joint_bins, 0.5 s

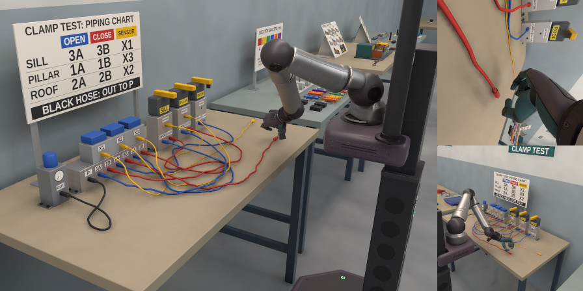R joints -43 69 -49 133 14 -37 -2, 436 -164 41, 4 -74 -67, 100 6 -1, 12, tips 17 28 106, 17 67 108, 6 44 74, -10 40 66, -21 39 60. Torso joints 744. Base. Camera -214 1517 671, 45 -82 -37, -87 -49 2

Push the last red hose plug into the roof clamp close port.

129 136 133 125 133 125 130 33 128 128 128 128 128 128 128 128 128 128 128 128 128 128 128 128 128 128 128
